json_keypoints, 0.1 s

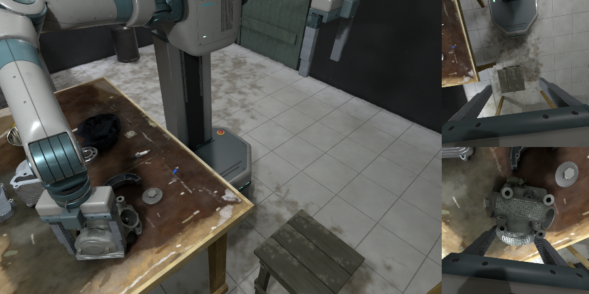R 538 -707 40, 4 -4 -100, 59 80 -1, 96. L 616 -73 310, 0 0 -100, 0 100 0, 128. Camera 968 -717 633, -56 49 -67, 65 76 1
{"right": {"points": [533.2, -702.6, 159.7, 503.7, -753.8, 40.3, 572.5, -660.4, 39.6]}, "left": {"points": [616.7, -72.7, 429.8, 616.4, 1.4, 309.9, 616.4, -146.6, 309.7]}}

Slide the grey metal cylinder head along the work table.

{"right": {"points": [531.4, -703.7, 160.0, 506.0, -750.0, 40.5, 565.7, -665.3, 39.9]}, "left": {"points": [616.5, -72.6, 429.8, 616.3, 1.4, 309.9, 616.3, -146.6, 309.8]}}
